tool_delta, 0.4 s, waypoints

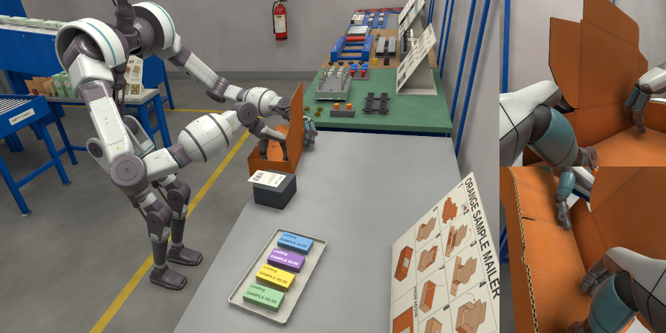R 29 730 1231, 3 97 -26, 91 8 40, 56, tips 22 20 153, 30 96 155, 6 96 154. L 143 734 1391, -13 63 -76, -68 50 53, 33, tips 26 -32 152, 29 -85 155, 6 -86 154. Base. Camera 1565, -5 51 86, 99 10 0

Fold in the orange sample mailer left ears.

R519508500493520499501t500500500i500500500m500501501 L498502505500500501505t495505501i500501500m500500500 B500500500
